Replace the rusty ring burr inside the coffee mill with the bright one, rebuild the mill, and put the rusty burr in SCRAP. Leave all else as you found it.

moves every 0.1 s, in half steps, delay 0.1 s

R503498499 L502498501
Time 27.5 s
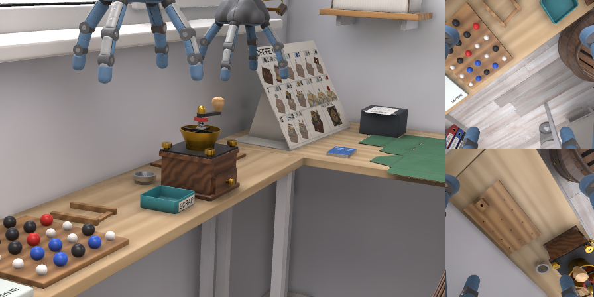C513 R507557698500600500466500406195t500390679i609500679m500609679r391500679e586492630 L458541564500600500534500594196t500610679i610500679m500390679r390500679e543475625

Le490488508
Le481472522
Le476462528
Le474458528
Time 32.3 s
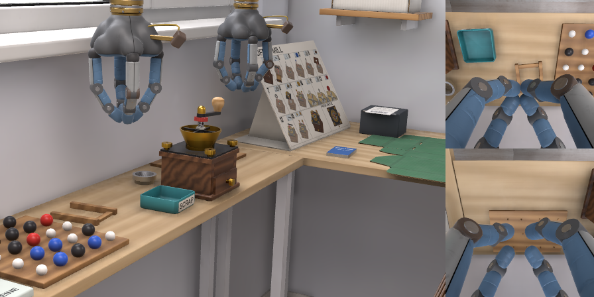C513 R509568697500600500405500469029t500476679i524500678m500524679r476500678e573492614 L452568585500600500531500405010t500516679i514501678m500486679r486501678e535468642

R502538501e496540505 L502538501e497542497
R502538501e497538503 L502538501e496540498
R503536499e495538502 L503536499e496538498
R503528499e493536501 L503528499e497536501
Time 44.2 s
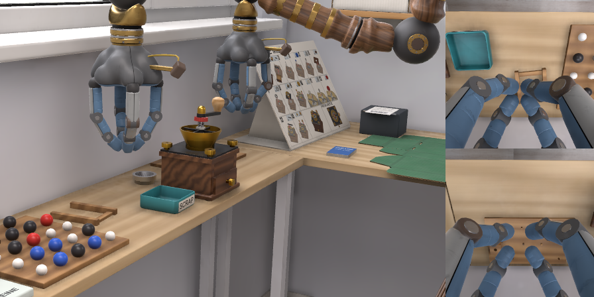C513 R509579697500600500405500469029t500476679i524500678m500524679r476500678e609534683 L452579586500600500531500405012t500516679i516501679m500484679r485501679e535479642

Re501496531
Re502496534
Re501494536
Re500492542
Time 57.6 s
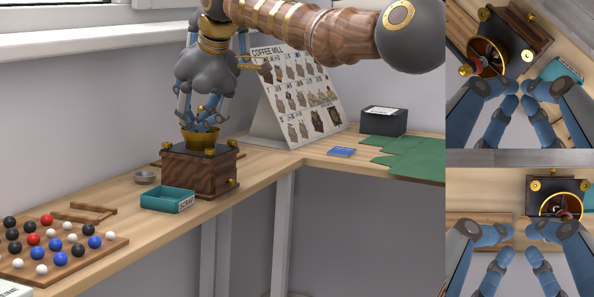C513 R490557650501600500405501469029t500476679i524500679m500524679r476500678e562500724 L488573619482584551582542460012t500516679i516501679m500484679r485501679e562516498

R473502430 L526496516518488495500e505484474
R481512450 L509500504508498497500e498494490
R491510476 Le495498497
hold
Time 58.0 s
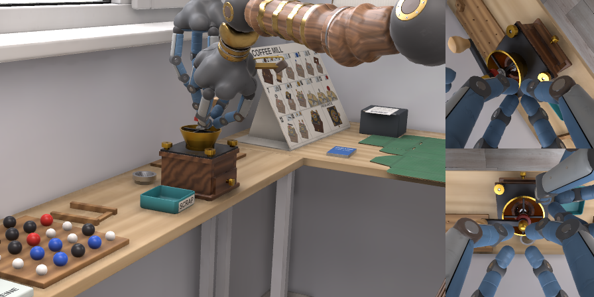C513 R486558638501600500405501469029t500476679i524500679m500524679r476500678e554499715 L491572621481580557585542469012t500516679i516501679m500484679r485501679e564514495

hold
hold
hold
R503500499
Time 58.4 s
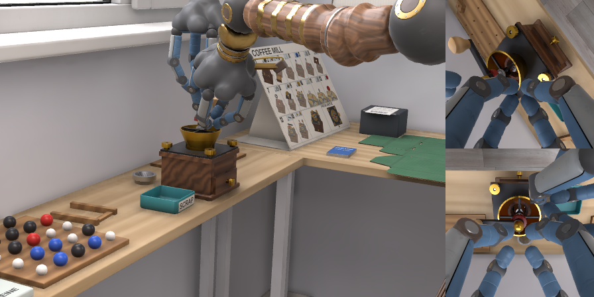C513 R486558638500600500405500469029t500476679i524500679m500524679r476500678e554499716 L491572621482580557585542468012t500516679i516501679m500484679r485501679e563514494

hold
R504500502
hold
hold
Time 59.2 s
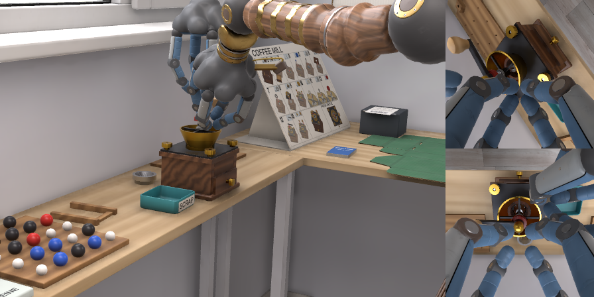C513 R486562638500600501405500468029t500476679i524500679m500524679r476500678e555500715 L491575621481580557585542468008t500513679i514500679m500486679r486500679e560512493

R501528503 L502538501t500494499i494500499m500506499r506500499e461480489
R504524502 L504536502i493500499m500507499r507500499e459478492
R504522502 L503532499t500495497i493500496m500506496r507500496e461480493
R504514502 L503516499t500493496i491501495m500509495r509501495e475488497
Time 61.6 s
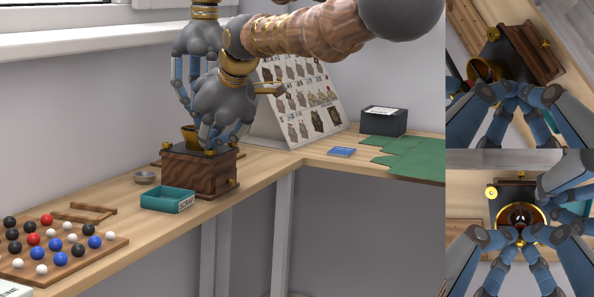C513 R485569639500600501405500468015t500483679i518500680m500518680r484500680e557502714 L491584621481579558585543469000t500507679i512498681m501488681r490497680e551507490

Rt500523486i468500479m500468479r529500479
Rm500469479
Ri471500481
hold
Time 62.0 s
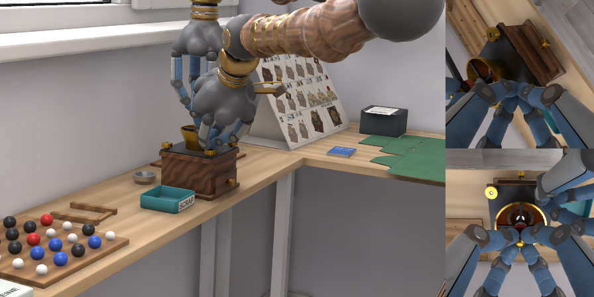C513 R485570639500600501405500468010t500485678i516500678m500515678r485500678e557502714 L491584621481579558585543469000t500507679i512498681m501488681r490497680e551507490

Rm501471480
Ri471500480m501470479r528500480
Rt500522487i470500480m501469479r529500480
Rt500523486i469500479m501469478r530500479
R502490501t500523485i468500478m501467477r531500478
R502478501t500524484i467500477m501467476r531500477 L502512501
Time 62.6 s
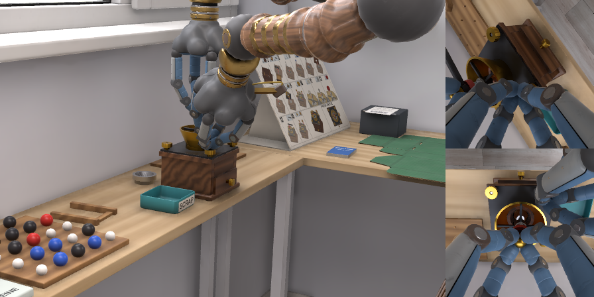C513 R486569639500600501405500468010t500485679i516500678m500515679r486500678e557502715 L491584621481579558585543469000t500507679i512498681m501488681r490497680e551507490

R502470501i467500476m501466475r532500476 L502514501
R502472501t500526482i465500474m501464473r534500474 L500518500
R501476503t500527481i463500472m501462471r536500472 L500520500
R501478503t500528480i461500470m501460469r537500471 L500522500m499513493
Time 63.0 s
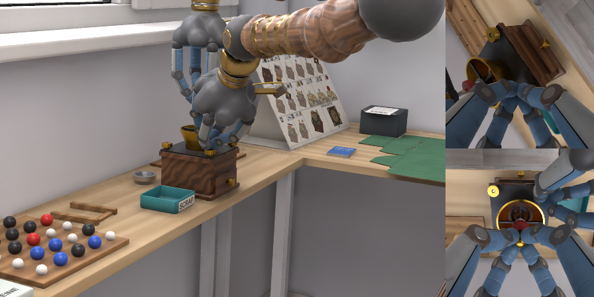C513 R486563639499600500405500468000t500491676i510500675m500509675r491500675e556501715 L492584621480579558585543469000t500506679i512498681m501487681r490496680e551506490

R501482503t500522484i468500475m500468474r531500475 L500524500
R500486500t500523483i468500474m500467473r532500474
R500484500t500499503i502500504m500501504r498500504 L497518501
R501478503 L497506501
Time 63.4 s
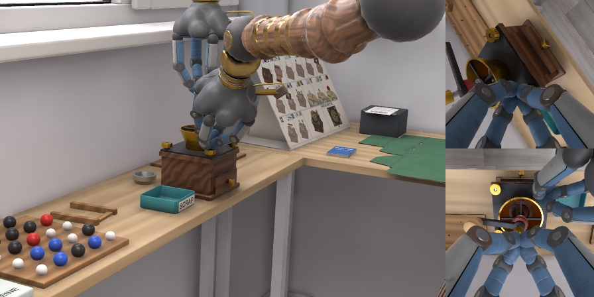C513 R486559638499600501405500468000t500490676i510500676m500510676r490500675e555500715 L492584621480579558585543469000t500506679i512497681m501487681r490496680e551507490

R501480503t500500502i500500503 L499502502
Rt500505500i495500500m500494500r504500501 L500502500
Rt500506499i494500499r505500500
R504498500t500506499i493500499r506500499 Lr511503494
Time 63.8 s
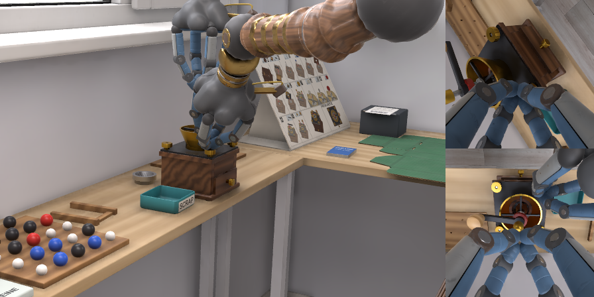C513 R485557639500600501405500468003t500489681i512500681m500512681r488500680e554499716 L491584621481580557585543469000t500507679i512498681m501487681r489497680e551506490

Rt500507497i491500496m500490495r508500496
Rt500508496i491500495m500489494r509500495 L502498501500500500500
Ri491500495m500490495r508500496
Rm500490495r508500496
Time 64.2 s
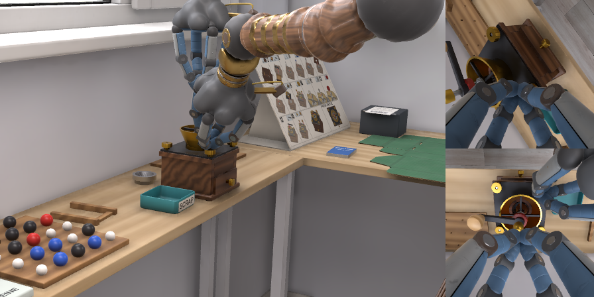C513 R485557639500600501405500468002t500489681i511500681m500511681r489500680e554499716 L491584621481580558585543469000t500508680i512498681m501488681r489498680e551506490

hold
Rt500507496
hold
Rt500504496i494501496m501493495r505501496 Lt500492495i487501492m499514492r513502493
Rt500496498i503501498m501502497r497501498 Lt500491495i485501492m499515492r514502492
Rt500485500i511501498m501511497r488501498 Li484501491m499516491r515502491
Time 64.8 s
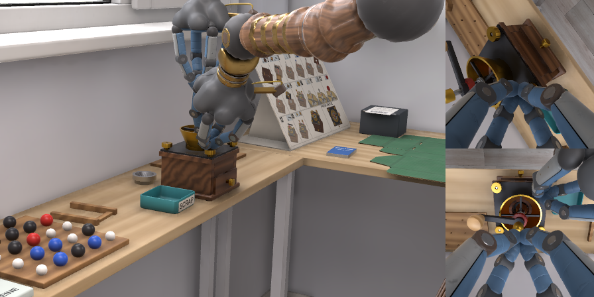C513 R485557639500600501405500468004t500488680i512500680m500511680r488500680e554499716 L491584621481580557585543469000t500508680i512499680m501488681r489498680e551506490

Rt500485500i513501499m501514498r486501499 Lt500490494i483501490m499517490r516502490
Rt500490500i511500500m500512500 Lt500489494i482501490m499518490r517502490
Rr494500501 Lt500488493i481501489m499519489r519502489
Rr498499501 Lt500487493i480501488m499520488r520502489
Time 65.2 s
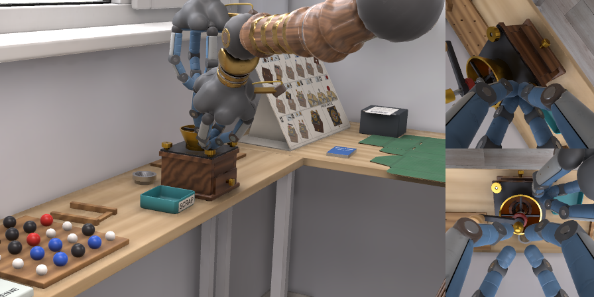C513 R485557639500600501405500468030t500475679i524501679m501524679r475501678e554499716 L491584621481580557585543469000t500508679i511499681m501489681r489498680e551506490

Lt500486492i478501487m499521487r521502488
Rt500501500m499499500r501499500 Lt500486491i477501486m499522486r522502486
Lt500485490i476501485m499524485r523502485
Lt500484490i475501484m499525484r524502484
Lt500483490i474501483m499526483r525502484
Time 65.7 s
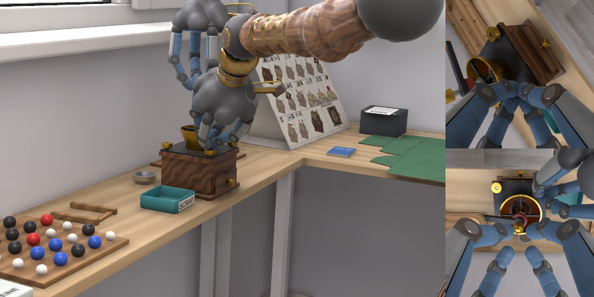C513 R485557639500600501405500468029t500476679i525500679m500524679r476500679e554499716 L491584621481580557585543469000t500507679i511499680m501489680r490498680e551506490

Lt500483489i473501482m499527482r526502482
R503502499 Lt500482489i472501482m499528482r527502482
R503508497 Lt500481488i471501481m499529481r528502481
R503510499 Lt500480487i470501479m499530479r529502480
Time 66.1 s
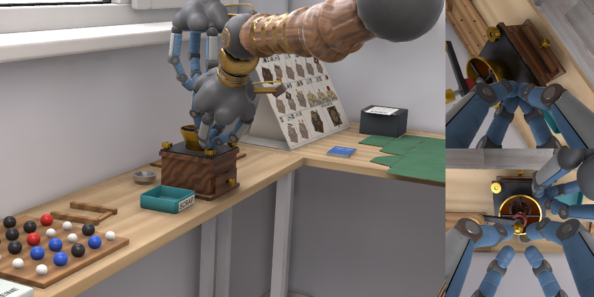C513 R486558638500600501405500468028t500476679i525500679m500524679r476500679e555500715 L491584621481580557585543469000t500507679i511499680m501489680r490498680e551506490

Li469501479m499531479r530502479
Lt500486491i478501486m500522486r521501486
R504498502 Lt500493495i487500492m501512492r512501493
Lt500497498i494500496m501506496r506500497
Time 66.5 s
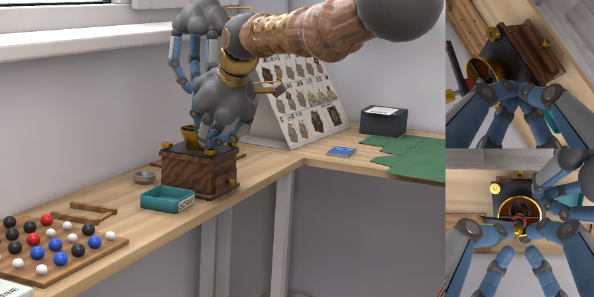C513 R486559638500600501405500468028t500476679i525500679m500524679r476500679e555500715 L491584621481580557585543469000t500508679i511499680m501489680r489498680e551506490

Lr506500497
R504502502 Lt500489494i483500490m500517490r516501490
R505520503 Lt500487492i479500487m500521487r520501487
R505536504 Lt500487492
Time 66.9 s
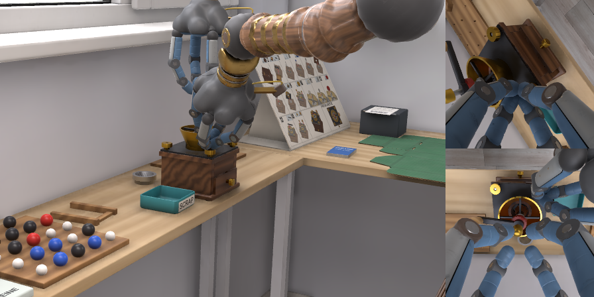C513 R486562638500600500405500468028t500476679i525500679m500524679r476500679e556501715 L491584621481580557585543469000t500508679i512499680m501489680r490498680e551506490

R505536504 Lt500485491i476501485m499524485r523501486
R505528503 Lt500482489i472501482m499527482r526502482
R504526502 Lt500480487i469501479m499531479r530502479
R502522501 Lt500477485i465501476m499534476r534502476
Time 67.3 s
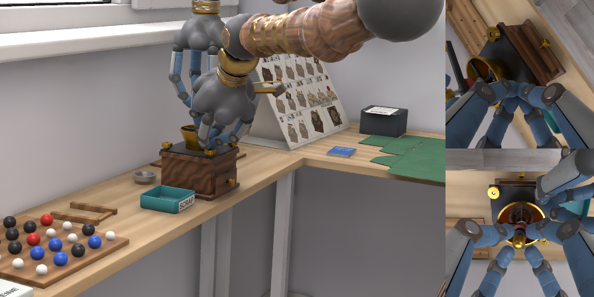C513 R486568639500600501405500468028t500476679i525500679m500524679r476500679e558503714 L491584621481580557585543469000t500507679i511499680m501489680r490498679e551506490

R502512501 Lt500475483i463501472m499537473r536502473
Lt500477484i466500474m500534475r533501475
Lt500484489i474500482m500525482r525501483
Lt500490494i483500490m500516490r516501490
Rt500504500i497500500m500497500r503500500 Lt500497497i493499495m499507495r507500496
Rt500506500i495500500m500495500r505500500 Lt500498498i494499497m499505497r505500497
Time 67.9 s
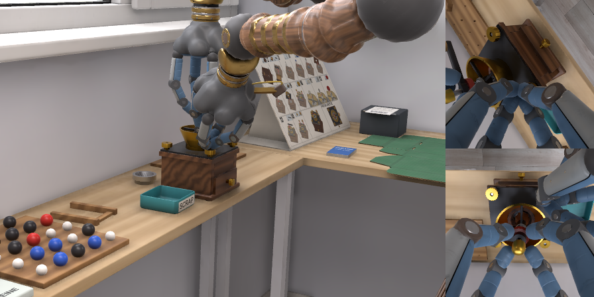C513 R486570639500600501405500468026t500478679i524500679m500523679r477500679e558504714 L491584621481580557585543469000t500508679i512499680m501488680r489498680e551506490

Rm500495500r505500500
Rt500506500i495500500m500495500r505500500 Li494499497
Rt500506500i495500500m500495500r506500500 Lt500492496i487499493m499513493r512500493
Rt500506500i495500500m500495500r506500500 Lt500486492i478500486m499522487r521501487
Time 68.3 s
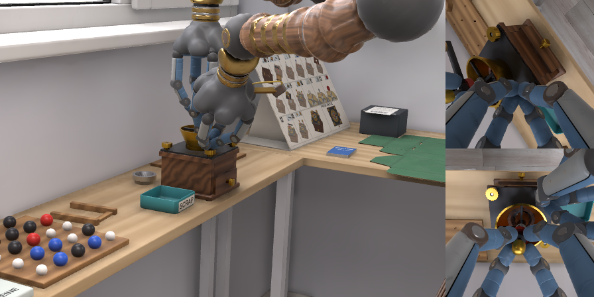C513 R486570639500600501405500468013t500484680i518500679m500517679r482500680e558504714 L491584621481580557585543469000t500508679i512499680m501488680r489498680e551506490

Rt500501499i494500499m500494499r501500499 Lt500486492i478500486m499522486
Ri494500500m500499500 Lt500484490i474500484m499525484r525501484
Rt500502499i499500500m500498499r503500499 Lt500481489i471500481m499528481r528501481
Rt500518491i481500488m500479487r524500487 Lt500479487i468501478m499531478r532501478
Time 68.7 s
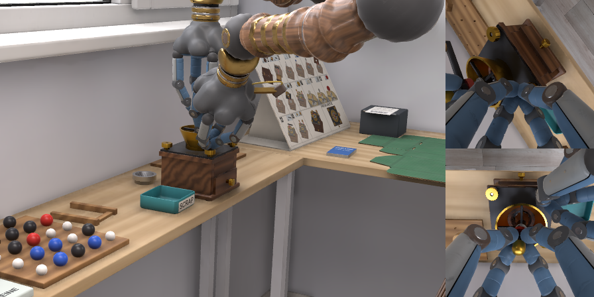C513 R486570639500600500405500468013t500484679i515500680m500516680r482500679e558504714 L491584621481580557585543469000t500507678i511499680m501489679r490498679e551506490

Rt500529482i466500473m500463473r539500473 Lt500477485i465501474m499535475r535502475
Lt500475483i462501471m499538472r538502472
Ri471500477 Lt500481487i470501479m500530479r530502479
Rt500526481i467501473m500463471r539496469 Lt500487491i478500486m500521486r521501486
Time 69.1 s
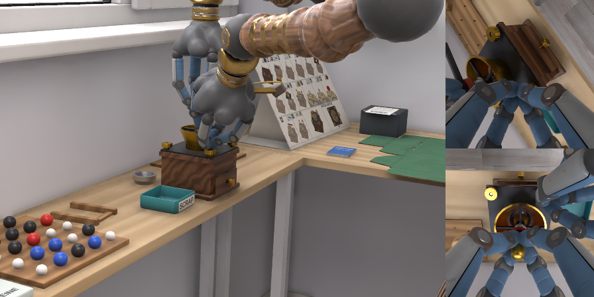C513 R486570638499600500405500468003t500490678i510499676m500512678r486504679e558504714 L491584621481580557585543469000t500507679i511499680m501490680r490498680e551506490

Rt500529478i463501468m500460466r542496464 Lt500494496i488500493m500512493r512501493
Rt500531475i460501463m500456461r546496459 Lt500498498i494499497m501505497r505500497
hold
Rt500530476i461499465m500458462r545496461
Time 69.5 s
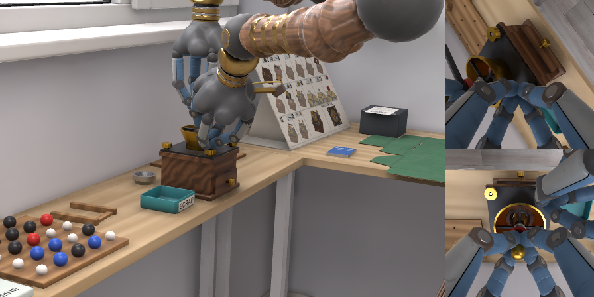C513 R486570638499600500405499468001t500491677i510501676m501512678r486505678e559504714 L491584621481580557585543469001t500509679i513499681m501488680r489498680e551506490

Rt500519485i473499478m499470476r533496474 Li493499496m500506496r506500497
Rt500499496i497499494m499494493r508496492 Lt500497498
Rt500486502i513499502m499511501r491496500 Lr505499497
Rt500485502i515500503m499514502r488496501 Li494500496
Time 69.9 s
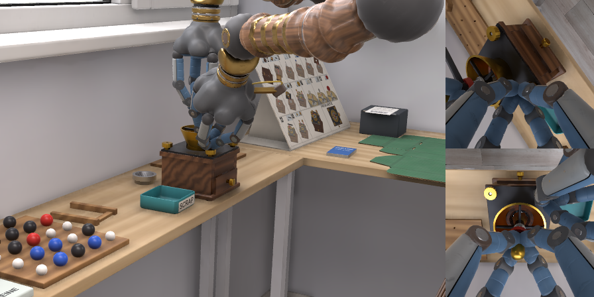C513 R486570639499600500405499468006t500486676i512500674m501512675r486504676e559504714 L491584621481580557585543469002t500509679i513499680m501488680r489498680e551506490

Rt500486503i516500505m498515504r487495503
Rt500495501i507500503m499507502r493498502
Rm500502501r499499501
Rt500502500i499500500 Lm500506497r505500497
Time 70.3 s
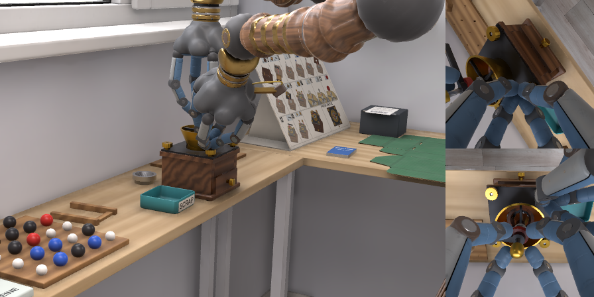C513 R486570639500600501405500468030t500475679i525500679m500525679r475499679e558504714 L491584621481580557585543469001t500509678i513499680m501488680r488498680e551506490

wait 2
R504494502
R502474501498500499500e489488506 Lm500505497
R500454500
R498448499
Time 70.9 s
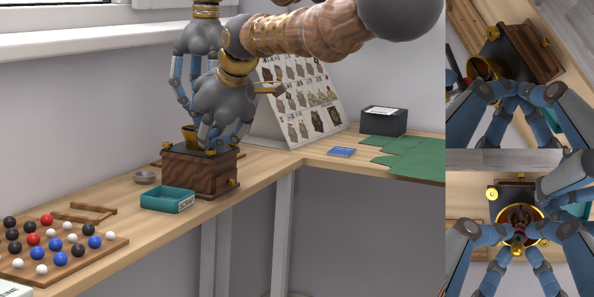C513 R486565639500600500405500468030t500475679i525500679m500525679r476499679e557502715 L491584621481580557585543469001t500509678i513499680m501488679r488498680e551507490

R502456496
R501474498500502500500
Li494500497
Lm499505497
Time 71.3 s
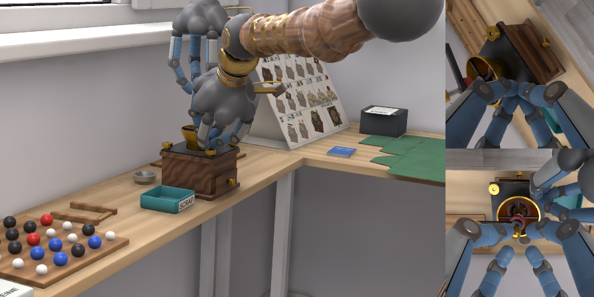C513 R485559638500600500405500469030t500475679i525500679m500525679r476499679e555500715 L491584621481580557585543469001t500509678i513499680m501488679r488498680e551507490

Lt500498498
R504502502
R508518502 Lm500505497
R512536503
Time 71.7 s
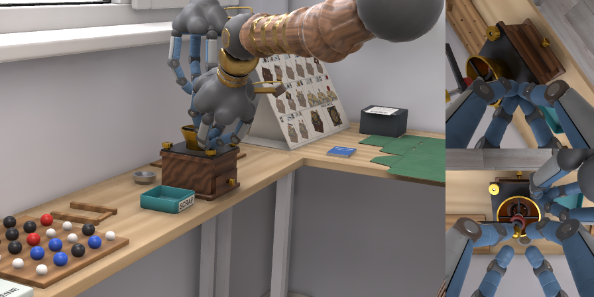C513 R486561638500600500405500469030t500475679i525500679m500525679r476499679e556501715 L491584621481580557585543469002t500509678i513499680m501488679r488498679e551507490

R509538504
R505530503e504504500 Lt500501500i498500500m500501500r501500500
R504526502
R504522502
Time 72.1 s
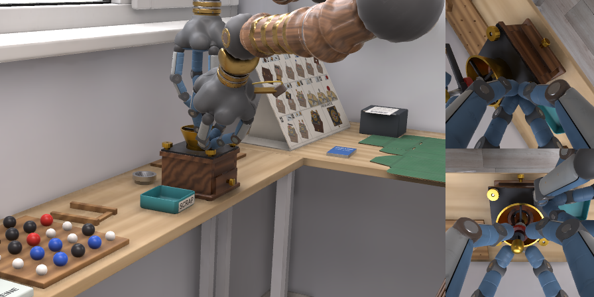C513 R487569638500600500405500469030t500475679i525500679m500525679r476499679e558503715 L491584621481580557585543469004t500511678i513499681m501487680r488498680e551507490

R504514502 Lt500499500i496500498m499503499r503501499
Li495500498m499504499
Rr500501500 Lt500498500m499505499r504501499
Lt500497500i495500498m499505499r501501499
Rt500503500i497500500m500497500r503501500 Lt500498498i492500495m499507495r507501496
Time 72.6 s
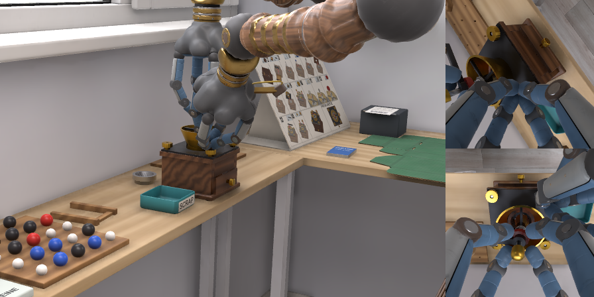C513 R487570639500600500405500469030t500475679i525500679m500525679r476500679e559504714 L491584621481580557585543469003t500510679i513500681m501488681r488498680e551506490

Rt500505500i495500500m500494500r505500500 Lt500488492i477500486m499522486r521501487
Rt500505500i495500500r505500500 Lt500479485i465500474m499533475r534501475
Rt500505500i494500500m500494500r506500500 Lt500476484i462500471m499536472r537501472
Rt500505500i494500500m500494500r506500500 Lt500477484
